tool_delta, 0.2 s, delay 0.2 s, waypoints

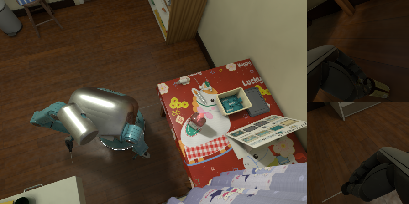R -651 1665 255, -6 70 -71, -82 37 43, 4, tips 16 36 124, 22 54 126, 4 55 125. L -27 1932 222, -15 99 5, -94 -16 29, 12, tips 16 -30 124, 22 -56 126, 4 -58 125. Base. Camera 2061, 3 93 38, 100 -3 0

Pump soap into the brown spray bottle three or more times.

R525498482526500476496t500512496i499491497m500492496 L500500500499500499488t501495499i499503499m500501499 B500500499
